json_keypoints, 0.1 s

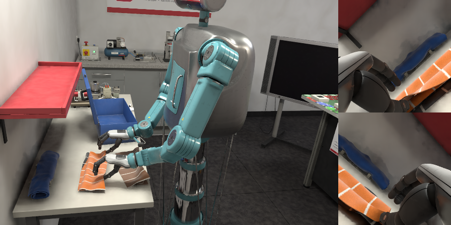R 411 -126 55, 59 -2 -81, 81 -2 59, 28, tips 15 25 124, 21 68 125, 4 68 126. L 424 79 50, 59 -7 -81, -80 10 -59, 29, tips 15 -25 124, 21 -69 125, 4 -69 125. Base. Camera 405 1156 768, -21 -90 -37, -98 20 6
{"right": {"points": [340.4, -123.9, 152.2, 391.6, -125.7, 41.1, 430.5, -126.5, 69.5], "thumb": [15.3, 25.1, 124.4], "index": [20.8, 68.1, 125.2], "middle": [3.9, 68.4, 125.6]}, "left": {"points": [353.7, 87.1, 146.6, 404.6, 81.6, 35.4, 443.5, 76.9, 64.0], "thumb": [15.1, -25.3, 124.3], "index": [20.7, -68.8, 125.0], "middle": [4.0, -68.8, 125.2]}, "base": [0.0, 0.0, 0.000]}

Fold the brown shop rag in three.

{"right": {"points": [334.0, -124.4, 153.9, 384.0, -125.1, 42.1, 423.3, -125.7, 70.2], "thumb": [15.4, 25.1, 124.4], "index": [20.8, 68.3, 125.1], "middle": [3.9, 67.8, 125.2]}, "left": {"points": [349.0, 86.6, 149.6, 398.1, 81.2, 37.6, 437.5, 76.9, 65.5], "thumb": [15.2, -25.4, 124.3], "index": [20.6, -69.5, 124.8], "middle": [4.0, -69.1, 125.1]}}
